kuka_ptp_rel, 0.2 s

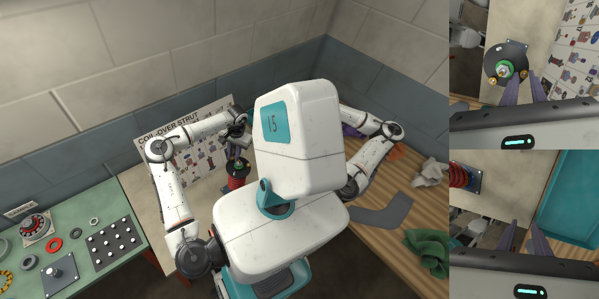R joints 104 76 -91 118 -81 99 22, 372 -349 1027, 0 0 -100, 36 -93 0, 36. L joints 105 2 -94 86 -75 87 -153, 411 -61 1026, 1 0 -100, 82 57 1, 25. Torso joints 388. Base. Camera -102 238 1856, 54 -27 -80, -42 -91 2

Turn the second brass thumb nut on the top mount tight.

L: PTP_REL {A1 1.26, A2 -0.34, A3 -1.69, A4 -1.03, A5 1.49, A6 -1.08, A7 20.30}
